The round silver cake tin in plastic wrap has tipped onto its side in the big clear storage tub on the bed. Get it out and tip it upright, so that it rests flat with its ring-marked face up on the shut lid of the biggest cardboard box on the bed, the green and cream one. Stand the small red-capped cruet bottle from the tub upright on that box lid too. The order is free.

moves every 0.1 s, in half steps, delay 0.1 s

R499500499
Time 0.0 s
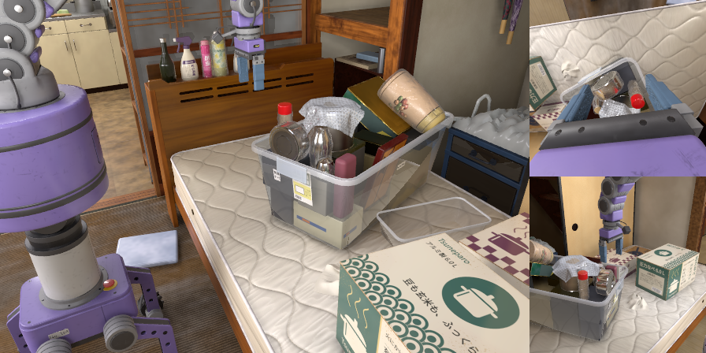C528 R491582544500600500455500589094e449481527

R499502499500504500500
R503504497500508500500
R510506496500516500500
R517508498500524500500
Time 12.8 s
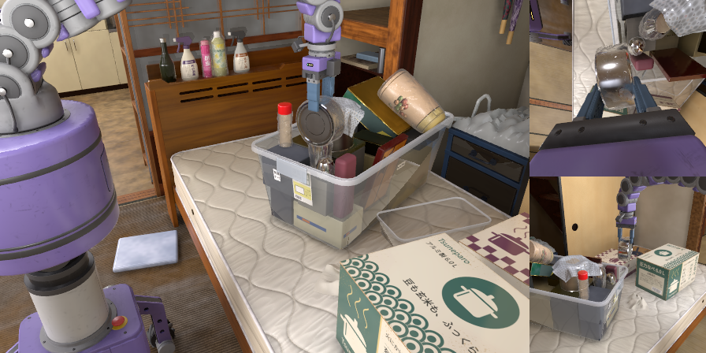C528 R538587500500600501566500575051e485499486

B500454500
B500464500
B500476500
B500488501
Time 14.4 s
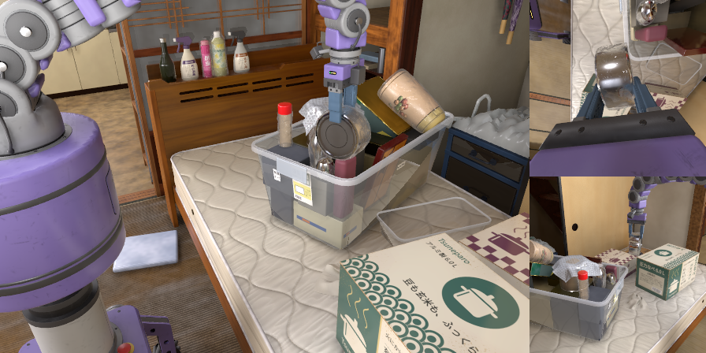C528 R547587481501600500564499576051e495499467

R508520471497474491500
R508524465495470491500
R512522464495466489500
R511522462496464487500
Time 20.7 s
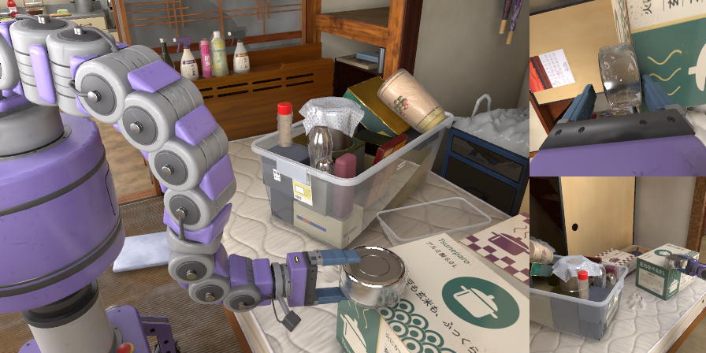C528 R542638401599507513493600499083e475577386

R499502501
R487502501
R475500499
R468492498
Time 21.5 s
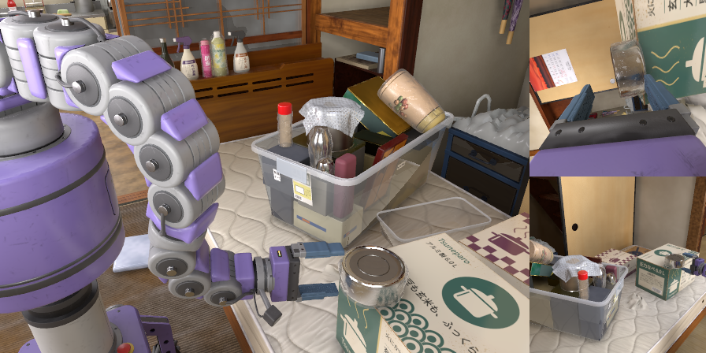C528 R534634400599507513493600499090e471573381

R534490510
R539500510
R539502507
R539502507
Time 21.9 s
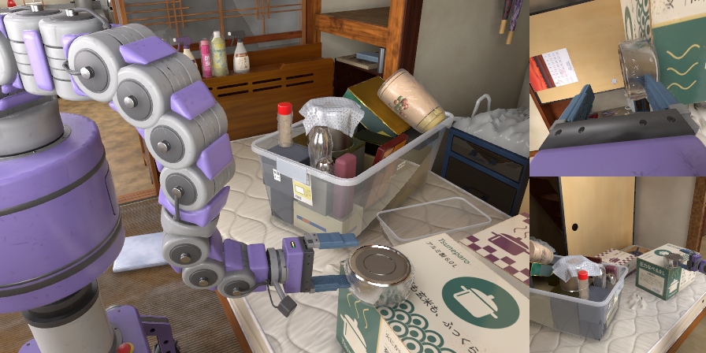C528 R541630402599507514493600499090e475568385

R539500507
R534500507
R525502506
R515504505
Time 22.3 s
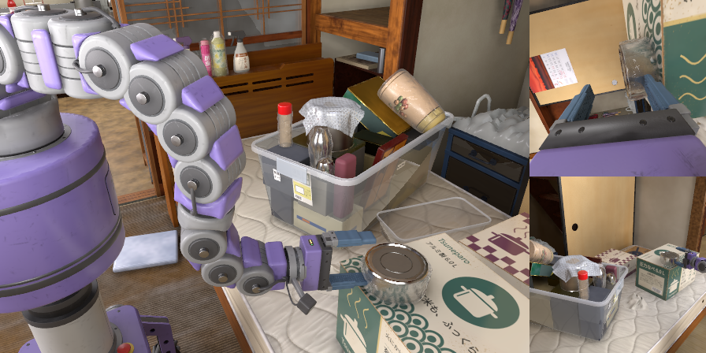C528 R548629402599507514493600499090e479568389

hold
hold
hold
R491490503
R481476504
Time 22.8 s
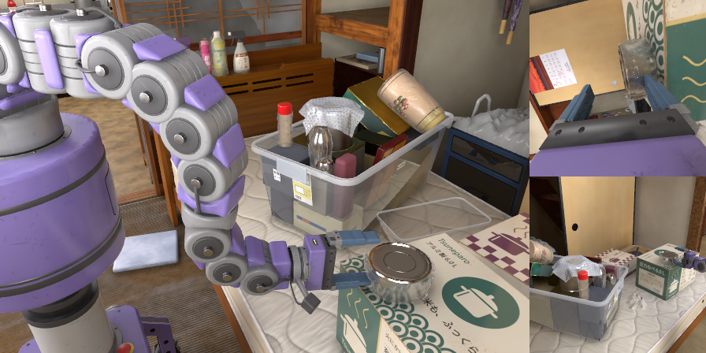C528 R550629403599507513493600499090e480568390

R475458518501494504500
R478448538503488509500
R494452566505480514500
R513460592508472520500
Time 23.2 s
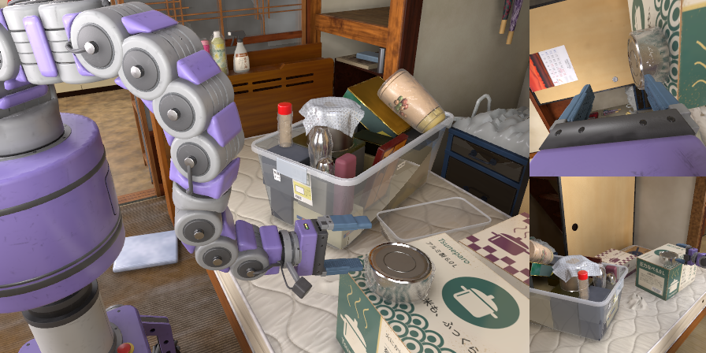C528 R545620406598510517490599500090e479557389

R522468605508470520500
R519472611508472523500
R516474614508476526500
R514474611506480527500
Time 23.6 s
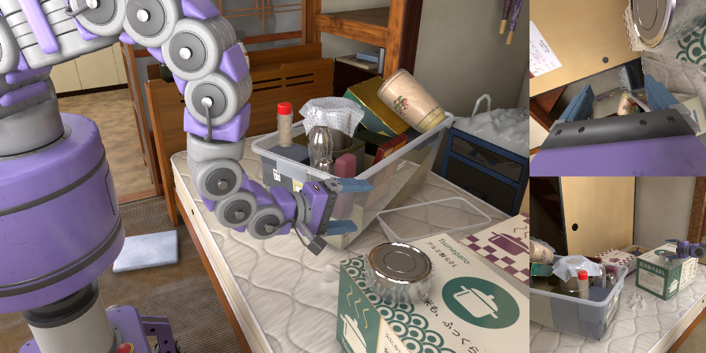C528 R548613424591521535477597502090e485540401

R509478612506484527500
R506476612505488526497
R502480610505492526500
R499478610508496526493
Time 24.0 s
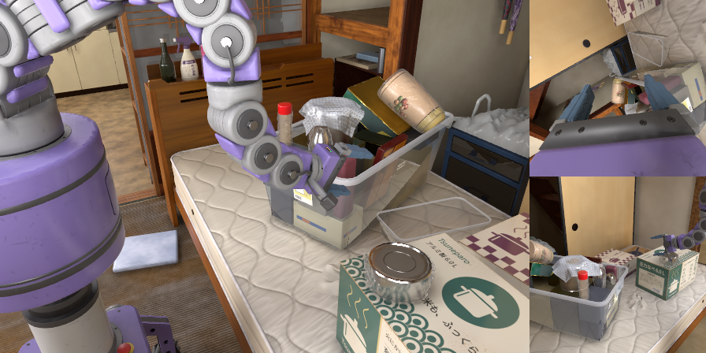C528 R550607451578538550455589502089e488525420

R495478606508500526493
R492480609506502527495
R487480609508504526500
R483480607508508526500
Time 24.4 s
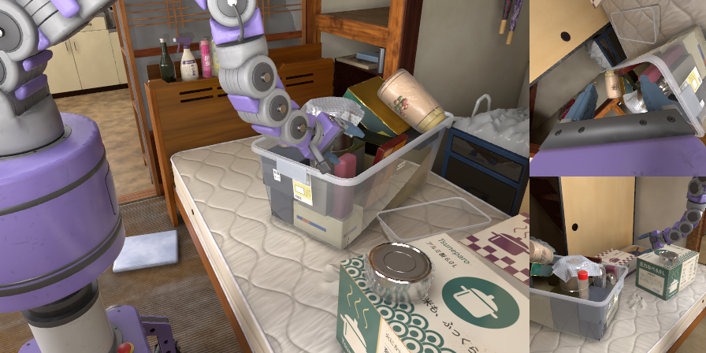C528 R550601475569550553438578507077e487514440

R480482607508510526500
R475486608509512527500
R473490605509514527500
R469494604509516527500
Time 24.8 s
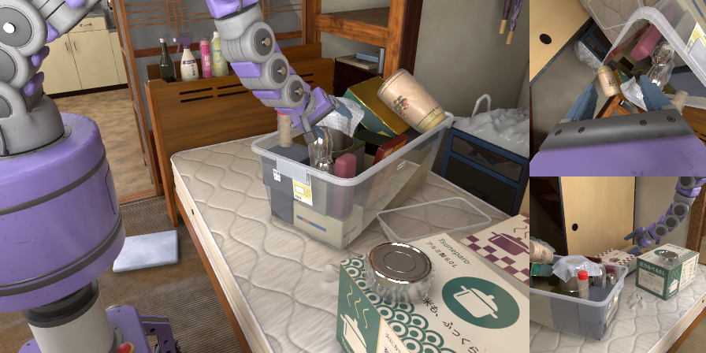C528 R545596498562559552425564517077e483505459

R466500604509518527500
R461504602511520526500
R454508600509522527500
R452506598509522527500
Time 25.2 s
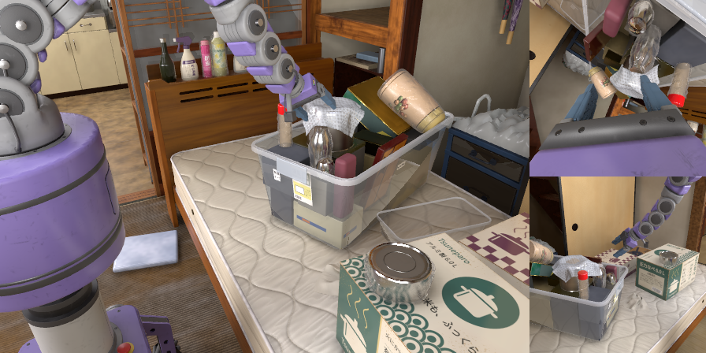C528 R539595518557566549418548530077e477502477

R450504596511522526500
R445508593509522527500
R441508592508522529500
R441506589509524527500
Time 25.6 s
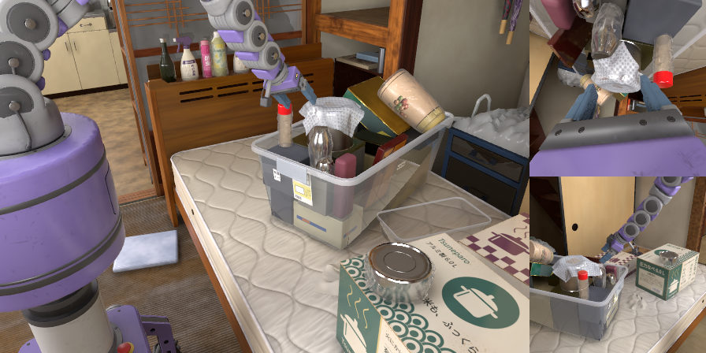C528 R527596540550573546417528548077e468501494

R442508579508522526500
R448506571508518523500
R464500553507514516500
R476502533502510511500
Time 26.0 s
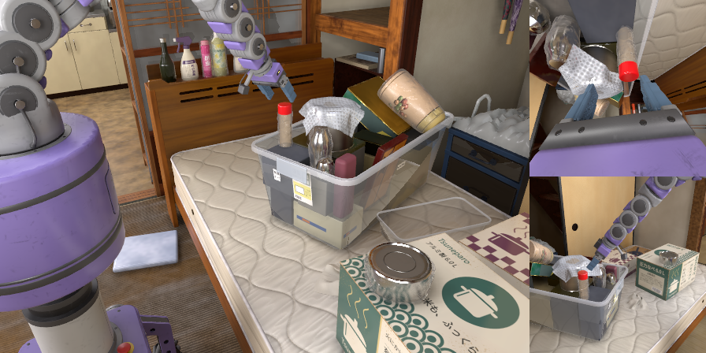C528 R513597560541580543423505564077e459501508

R491502517
R501502507501500501500
hold
hold
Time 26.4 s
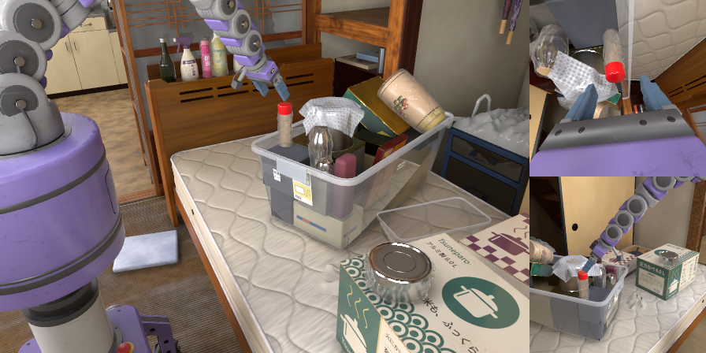C528 R509597564539582542426500567077e457501511

R507512507
R514524515500500500497
R521536519
R523546522
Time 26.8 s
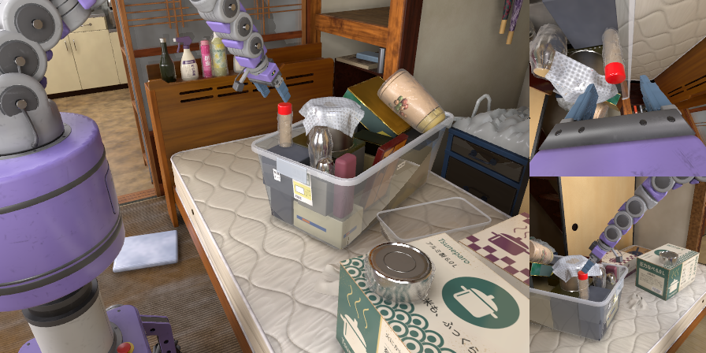C528 R510599566538582543426499567074e459504511

R525550523
R525546523
R519540518
R512530516
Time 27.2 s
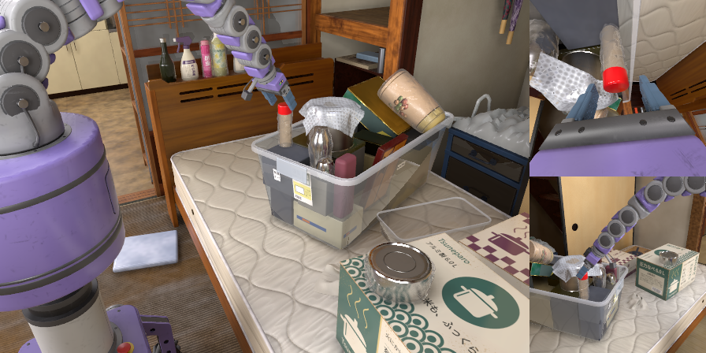C528 R516608570538582543426499567074e463515515

R507516513
hold
R499506501
R499506501499500499495
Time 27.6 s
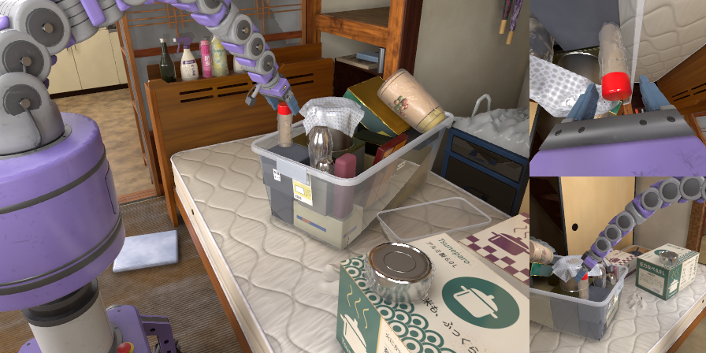C528 R518611572538582543426500567074e464519516

hold
R498504504500500500495
hold
R500504503
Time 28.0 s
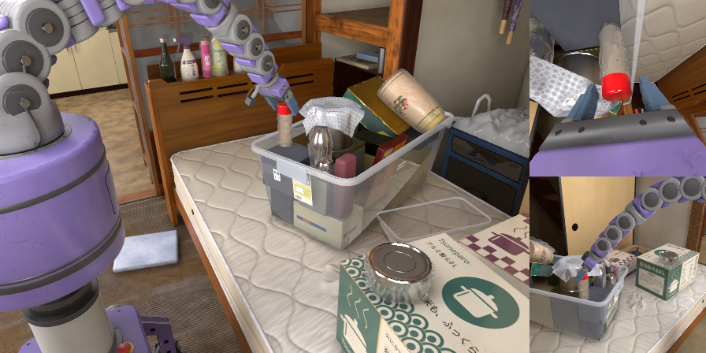C528 R518612572539582543426500567074e464519516

R500504503500500500495
R500504503500500500495
hold
R498504504499500501495
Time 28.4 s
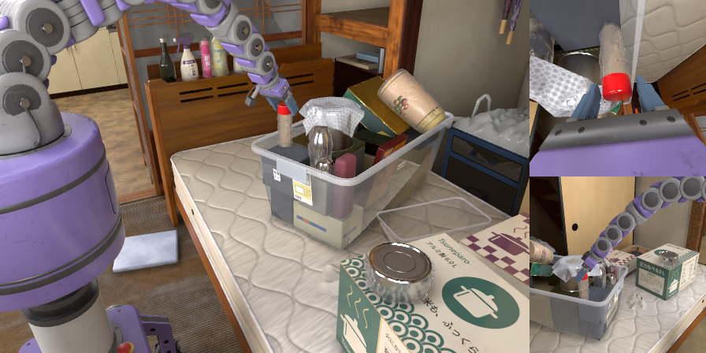C528 R518612572539582543426500567064e464519516

hold
R498504504500500500495
hold
R500504503499500499495
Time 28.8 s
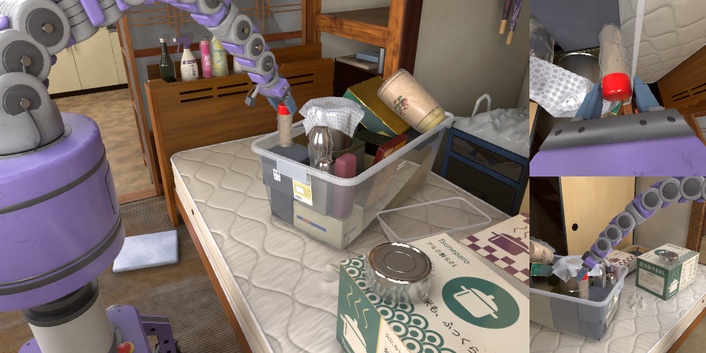C528 R518612572538582543426500567054e464519516

hold
R500504506500500500495
hold
R500504503500500500495
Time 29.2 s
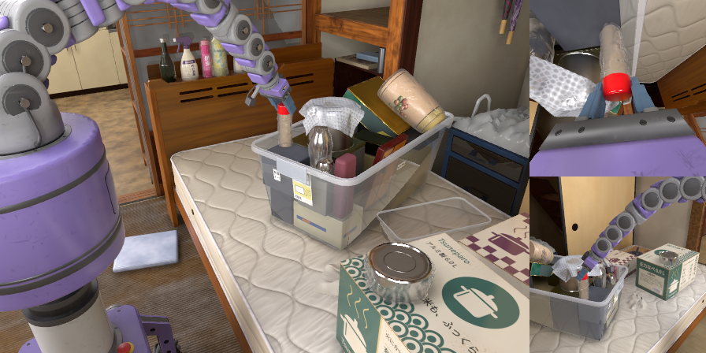C528 R518612572539582543426500567046e464519516

hold
R500502503499502501495
R498490504499500501504
R498476504500500500500
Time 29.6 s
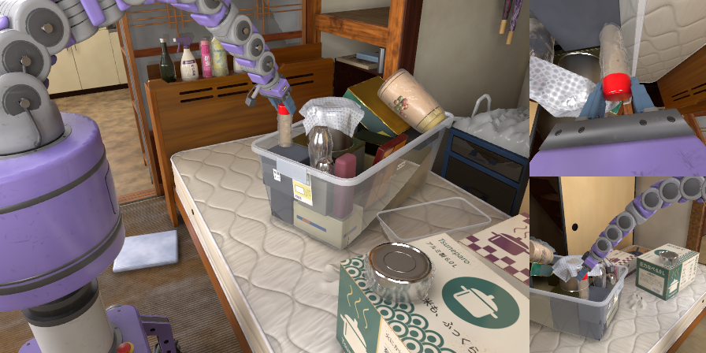C528 R518612572539582542426500567045e464519516

R500456503
R500438503
R501424504
R501420504
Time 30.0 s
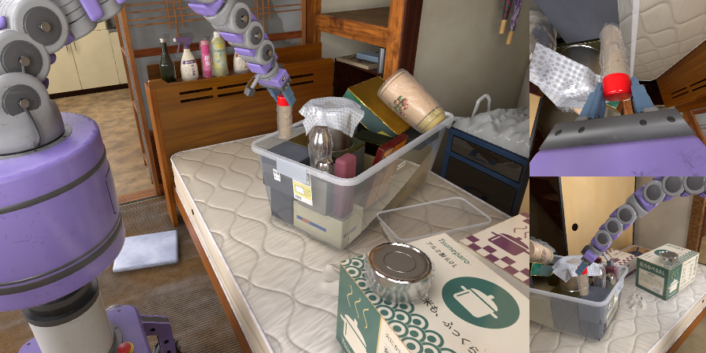C528 R517604572539582543426500567045e463511515

R501426504
R501432504
R501448504
R501470504
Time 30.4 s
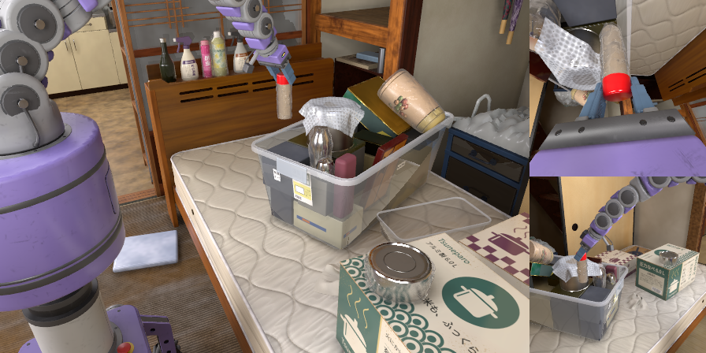C528 R517585572539582543426500567045e460499512

R501488504
hold
hold
R503502503
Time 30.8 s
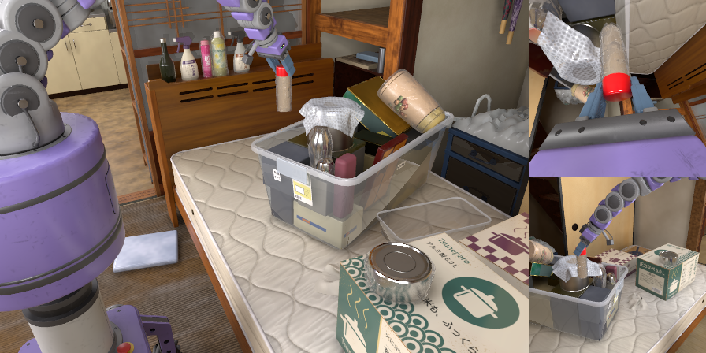C528 R517580572539582543426500567045e460496512

R503502500
R505502487500502500500
R509500472500506500500
R517496448500510500500
R525496424499512501500
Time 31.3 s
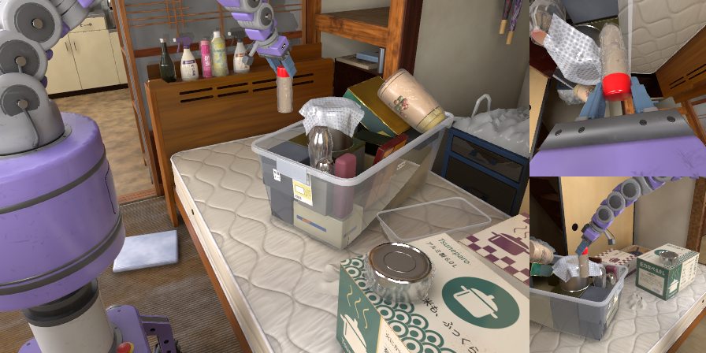C528 R518580569540582542428500569045e460494509

R528498407499516501500
R533496401499518499500
R533494398497518500500
R533494398499518501500
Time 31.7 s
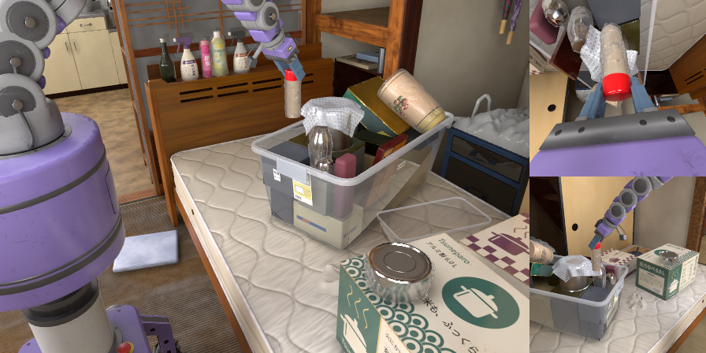C528 R525578549544581537436500577045e462488499

R531498399499518501500
R533494401500518500500
R534494399500520500500
R531500396499520501500
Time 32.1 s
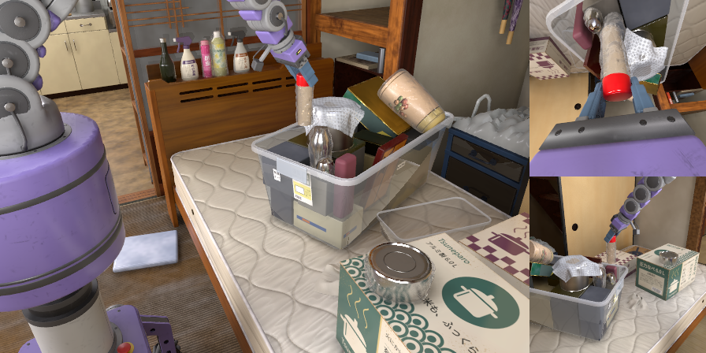C528 R532576526549582531447500585045e465483486

R531502399497518500500
R533504398499518499500
R531506399500518500500
R531508399499518501500
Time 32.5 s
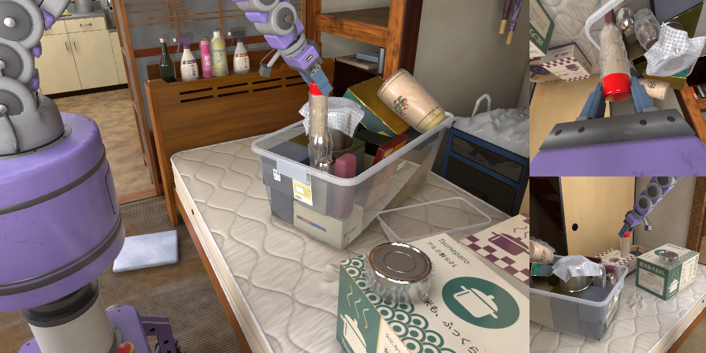C528 R539576502553582524459500591045e469481473

R533508401499518501500
R533512401500516500500
R531514399499516499500
R531516399499518499500
